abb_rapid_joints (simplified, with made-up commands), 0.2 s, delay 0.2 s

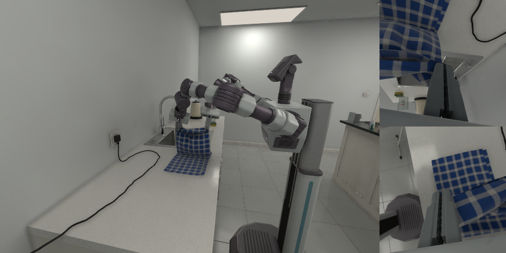R joints 125 17 -104 108 -41 18 -75, 470 105 1117, 12 55 -83, 99 -2 13, 2. L joints 116 31 -104 80 -60 27 62, 643 106 1105, 26 -47 -85, 97 10 24, 2. Torso joints 693. Camera 367 1038 1387, 20 -94 -26, -98 -21 1
T_ROB_R: MoveAbsJ [125.5,16.5,-103.5,108.3,-41.3,18.2,-74.7], v10, fine, tool0;
T_ROB_R: g_MoveTo 2.0;
T_ROB_L: MoveAbsJ [116.4,31.0,-103.7,79.6,-59.7,26.8,62.0], v10, fine, tool0;
T_ROB_L: g_MoveTo 2.1;
Set_torso [692.7];

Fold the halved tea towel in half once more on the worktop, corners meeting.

T_ROB_R: MoveAbsJ [132.4,30.0,-104.1,113.8,-42.2,25.2,-78.1], v300, fine, tool0;
T_ROB_R: g_MoveTo 0.3;
T_ROB_L: MoveAbsJ [118.4,21.7,-99.3,71.5,-60.5,32.2,67.3], v300, fine, tool0;
T_ROB_L: g_MoveTo 0.0;
